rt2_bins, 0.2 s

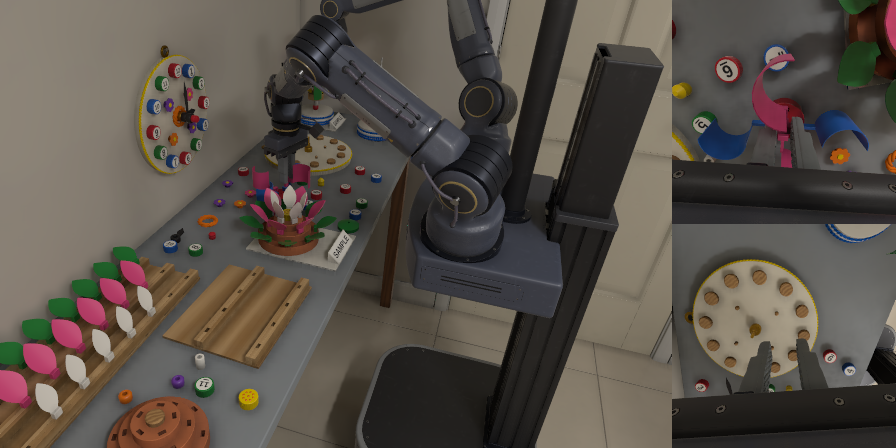R 502 -381 201, 0 -1 -100, -97 -23 0, 25. L 508 -44 75, 0 0 -100, 31 95 0, 13. Base. Camera 52 1056 680, 24 -81 -53, -95 -31 4

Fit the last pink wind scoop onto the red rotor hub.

0 128 128 128 128 128 128 198 128 128 120 128 128 128 255 128 128 128
